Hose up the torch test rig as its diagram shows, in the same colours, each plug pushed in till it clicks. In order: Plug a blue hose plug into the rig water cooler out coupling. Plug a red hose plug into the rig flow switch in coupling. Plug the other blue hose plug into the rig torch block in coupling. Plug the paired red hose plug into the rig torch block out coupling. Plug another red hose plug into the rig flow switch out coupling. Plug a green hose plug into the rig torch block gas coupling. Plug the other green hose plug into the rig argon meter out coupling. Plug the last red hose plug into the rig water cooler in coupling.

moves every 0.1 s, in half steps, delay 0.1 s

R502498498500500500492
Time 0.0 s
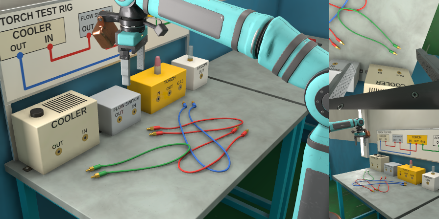C527 R480605505500600500474500403110

R506504510502504504500
R513512530504510508483
R526528563505520518500
R537542597509532526483
R548554626513540532500
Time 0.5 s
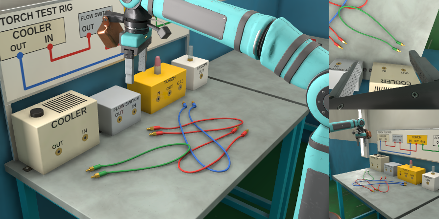C527 R482608510495600502468500405075

R555560644519546535485
R559566654523548537500
R560570656525550535489
R562574658527550533500
R562576656527550529493
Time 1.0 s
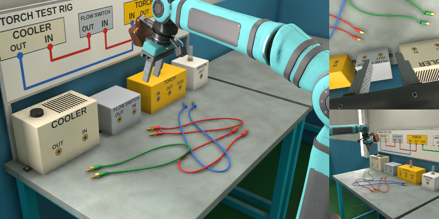C527 R491620539475595518441499419043

R564580656529548527500
R565586652529548523496
R565590650529546521500
R565594646529546517500
R563596644527546515500
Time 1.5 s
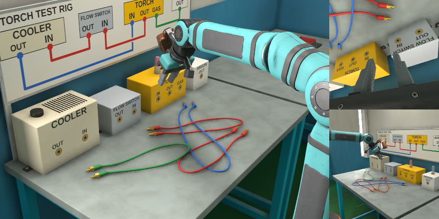C527 R504639572469584545417499444032

R563600642528544513500
R563602640526544511500
R563604636526544509500
R563602632526542507500
R560596624526540505500
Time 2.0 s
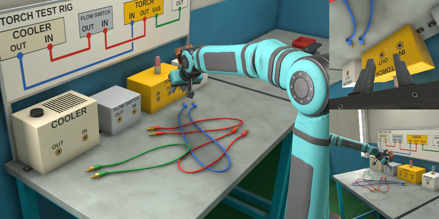C527 R515657597479574564405500468032

R550584608522534505500
R537564583518526503500
R524542555512518502500
R515520529
hold
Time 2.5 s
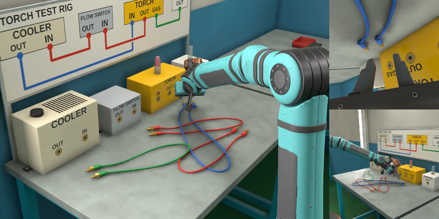C527 R523671615490565575401500488032

hold
hold
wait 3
R502494498
R502494496
hold
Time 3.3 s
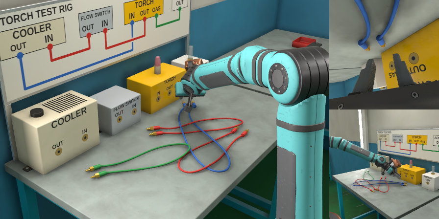C527 R524672616491565576401500489032

hold
hold
R502512506
R499528516500498500500
R499548524
R497556530
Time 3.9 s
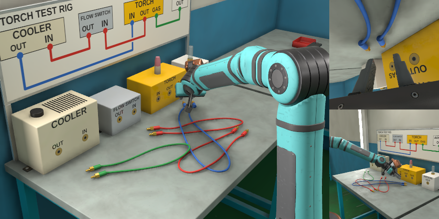C527 R524673617491564576401500489032

R497554526
R499546522
R499530514
hold
hold
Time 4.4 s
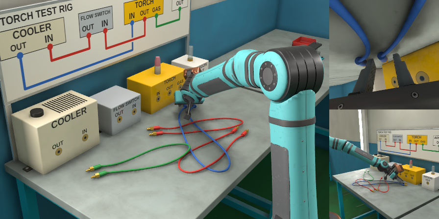C527 R523683622491565576401500488032

R502498498502500500468
hold
hold
hold
hold
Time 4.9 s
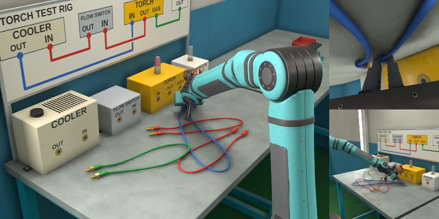C527 R523684622491564576401500488012

hold
R500476490
R499454480
R490426456500496500500
R476414433500492500500
R449422404500486500500
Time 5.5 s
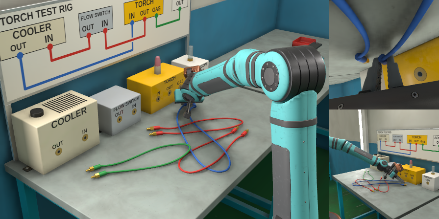C527 R522678619490564576401500487012

R424440381500480500500
R407458367498474500500
R397466360498472500500
R395470358498472500500
R393474356500472502500
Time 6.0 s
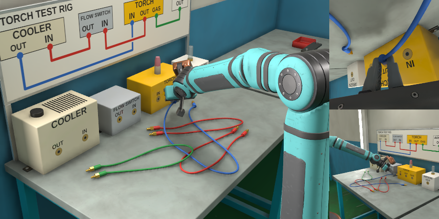C527 R509668599481564574403501475012

R393476356500472502500
R391482354500470502500
R391484354498470500500
R391490354498470500500
R391494354498470500500
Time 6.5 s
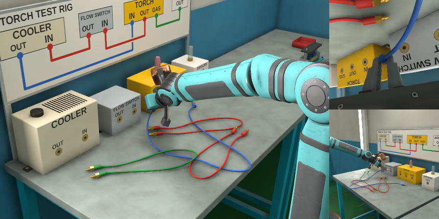C527 R489664571468564570409501458012

R391498352500470502500
R391504352500472502500
R393508352500472502500
R393512352498472500500
R393516352498470500500
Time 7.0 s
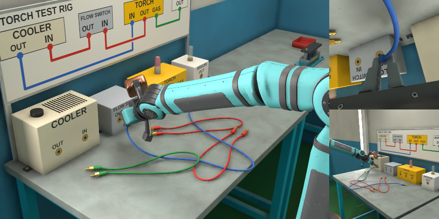C527 R468664543456564563419501442012

R391518354498470500500
R393522354498470502500
R393522358498472502500
R397522368498474502500
R403522402500478502500
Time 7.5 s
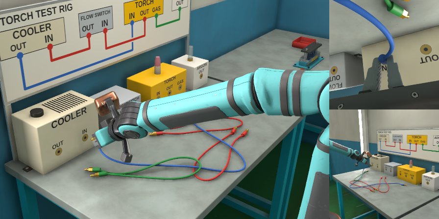C527 R447667515445564553431501427012

R412520441500484500500
R429518481500490500500
R446514506
R466506513
R484502511
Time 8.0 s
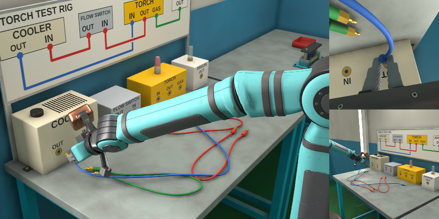C527 R431672504440565547439501421012

R496498504500500502500
hold
hold
hold
R494498506
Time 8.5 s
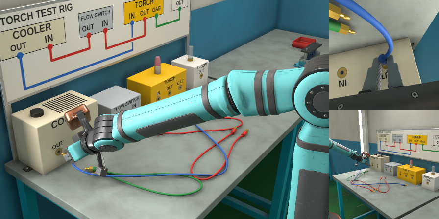C527 R429672505439564547439500421012

R486500511498500498500
R481500515
R481500515
R483498515502500500500
R483498515502500502500
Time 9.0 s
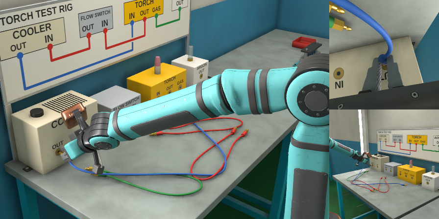C527 R426673507440565546439500421012

R484498513502500504500
R479498515502500504500
R477498517
R477498517504500504500
R477498517
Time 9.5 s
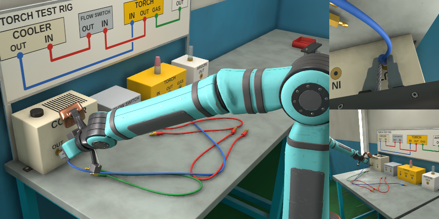C527 R425673509440565546439500421012

hold
hold
hold
hold
hold
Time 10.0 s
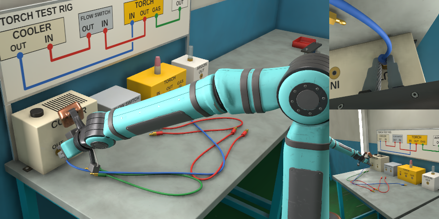C527 R423673509440564547439500421012

R490498508500500502500
R496496504
R502496498498498500500
R506494496
R506494494
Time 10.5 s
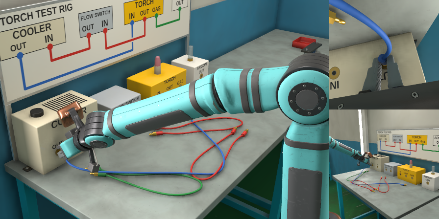C527 R423673509440565547439500421012

R506494494500500500500
hold
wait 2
R502496498
hold
hold
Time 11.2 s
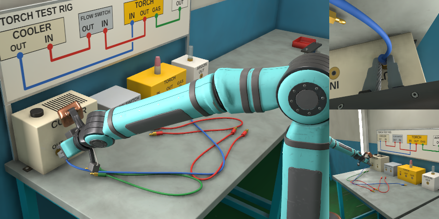C527 R423673509440565546439500421012

hold
R502498498
hold
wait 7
R502498498500500500520
hold
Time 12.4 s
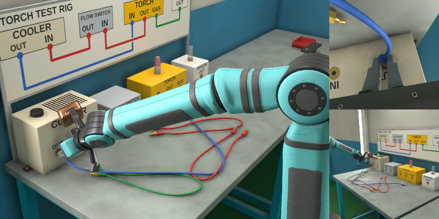C527 R423673509440565546439500421012

hold
R500496500
R506488496
R519472485
R537454485500496500500
R558444496498490498500
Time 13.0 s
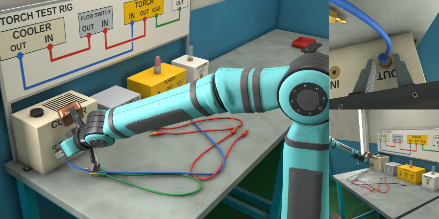C527 R424672509440565546439500421032

R571444517496484496500
R575456537496480494500
R572468551496478494500
R566480558496476494500
R568484564496474494500
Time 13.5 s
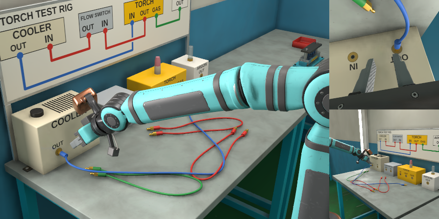C527 R436663512438568539447500415032

R575486573496470492500
R585486583496466490500
R599488594496462488500
R606492604496458488500
R614500610496456488500
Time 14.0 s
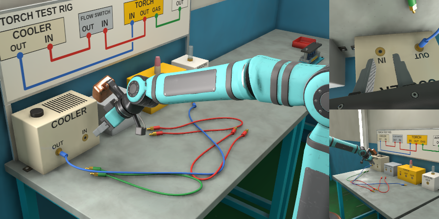C527 R451661527436573524465500407032

R618508612497456486500
R620518612499456486500
R620526612499456484500
R620534612501456484500
R618538612501456484500
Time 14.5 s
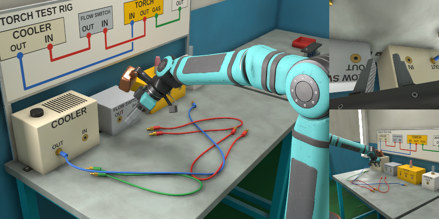C527 R473663549438579504493500400032

R612540608501458486500
R606540600501462486500
R587534581502468488500
R568526560502476490500
R541514535
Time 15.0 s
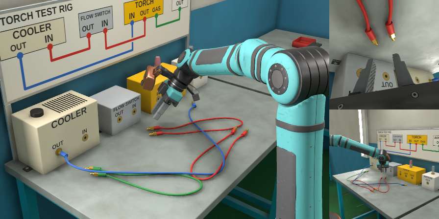C527 R494670570446584489520500402032

R521506517
hold
hold
hold
hold
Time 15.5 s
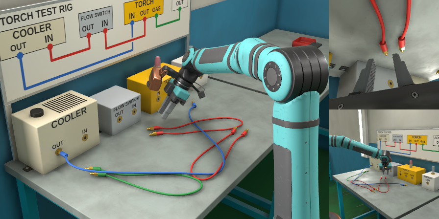C527 R499672575449585486526500404032

R492514496
R484530491
R476548489
R472556489
R474554489
R476546491
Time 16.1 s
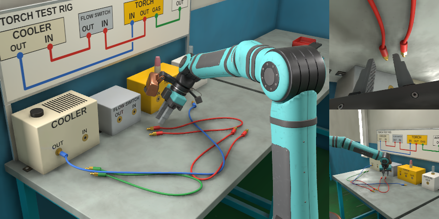C527 R496680574449585486526500403032

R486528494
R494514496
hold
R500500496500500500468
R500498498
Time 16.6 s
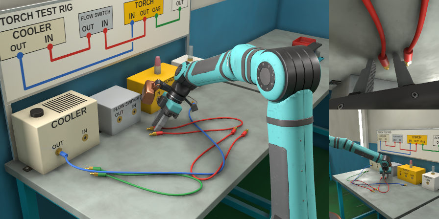C527 R493685573449585486526500404032

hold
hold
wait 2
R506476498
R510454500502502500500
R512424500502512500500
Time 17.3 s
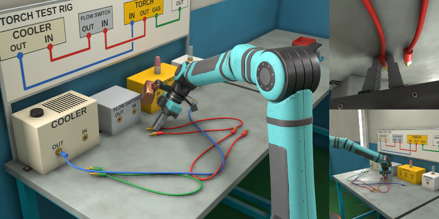C527 R493685573450585486526500404013

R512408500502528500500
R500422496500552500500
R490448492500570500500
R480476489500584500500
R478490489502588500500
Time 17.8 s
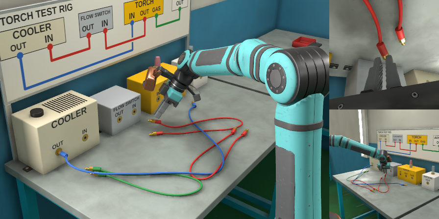C527 R494672573448585497505500400000

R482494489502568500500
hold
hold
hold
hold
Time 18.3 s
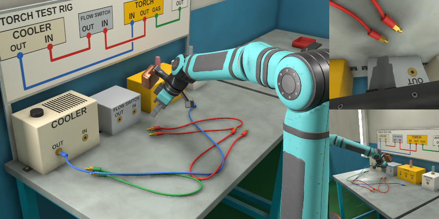C527 R491671572452586518464500407000

hold
R502496498500498500511
R506496500500488500500
R514496501500476500522
R524498503500456500500
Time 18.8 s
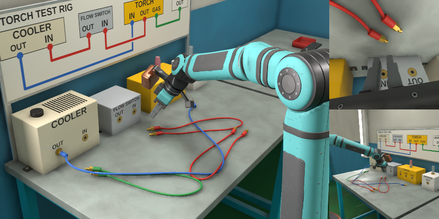C527 R491670572451586517467500406022

R532500505500438502503
R538504507500428502500
R538508507500426502500
R534506505500438502500
R526506505500452500500
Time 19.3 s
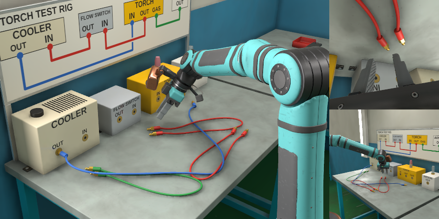C527 R497672573448585496507500400031

R516502503500470500500
R510500500
hold
hold
hold
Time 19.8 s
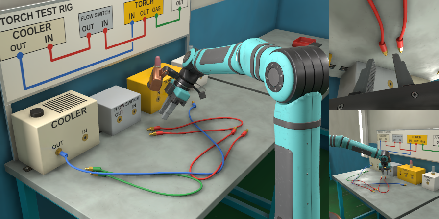C527 R500672574449585487524500403031

hold
R492512496
R482530495500498500500
R472548493
R468558493
R472554491
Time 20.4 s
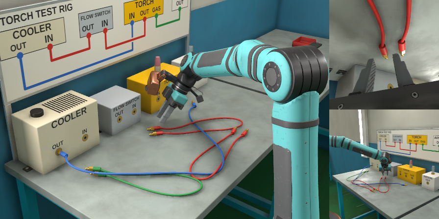C527 R497677574449585487525500403031

R476546491
R486528494
hold
hold
R500498498500500500469
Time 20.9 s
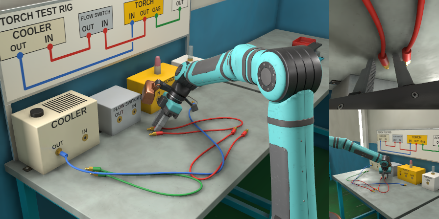C527 R493685573449585487525500403031

hold
hold
hold
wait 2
R506478500
R510454500
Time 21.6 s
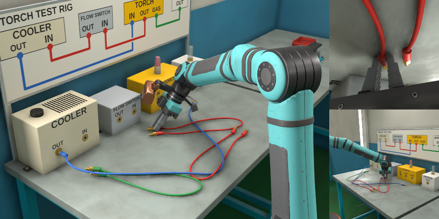C527 R493685573450585487525500403013

R514424501500512500500
R512408498500528500500
R502422498500552500500
R488448494500570500500
R480476491500582502500
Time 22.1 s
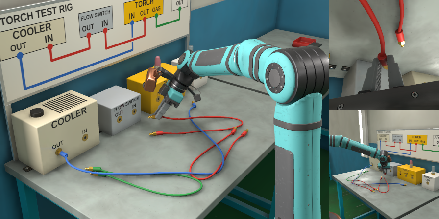C527 R494671573448585497504499400013

R476488491502588502500
R476496489502588500500
R474500493502584500500
R466504503502568500500
R459508515502550500500
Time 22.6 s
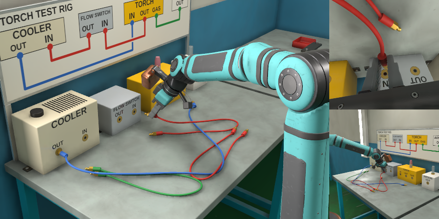C527 R489671572455586525450499413013

R455508524
R459510527
R471504519
R486502509
hold
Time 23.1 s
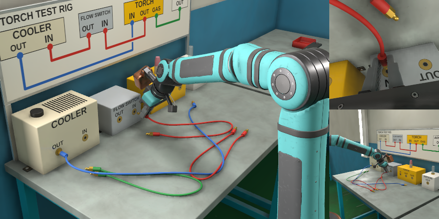C527 R482673576459586531440500420013

hold
hold
R496496504502502502500
R490496508502504504500
R486496511
R484496511
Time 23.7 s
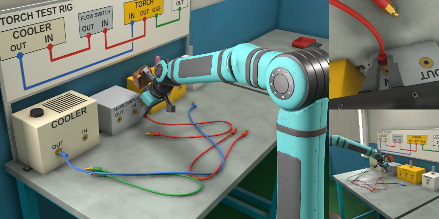C527 R481673577458585532439500421013

R484496511502500502500
R482498511
R482500511504500502500
R482500513504500504500
R479500515
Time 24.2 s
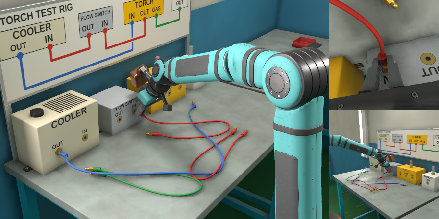C527 R478673579457584533439500421013

R479500515
R479500515
hold
hold
hold
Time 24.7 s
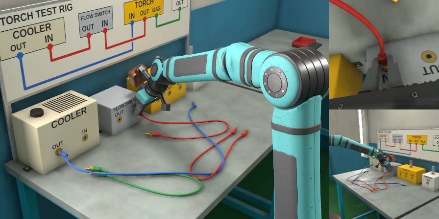C527 R477673580457584532439500421013

R492500506
R496498502502500502500
R502496498502500500500
R506496494500500500500
hold
hold
